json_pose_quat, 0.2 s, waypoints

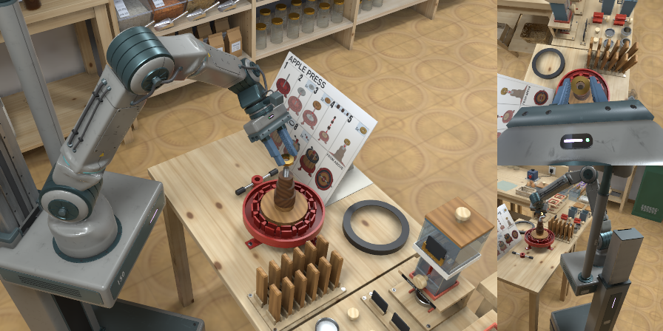R 490 268 1065, 59 -31 -74, -47 -88 0, 37. Base. Camera 647 -653 1936, -19 69 -70, 97 26 0
{"arm": {"position": [0.490, 0.268, 1.065], "rotation": [0.088, 0.906, -0.225, 0.346], "gripper": 0.037}, "base": [0.000, 0.000, 0.000]}

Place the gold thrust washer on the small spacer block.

{"arm": {"position": [0.492, 0.268, 1.053], "rotation": [0.087, 0.906, -0.225, 0.348], "gripper": 0.027}}
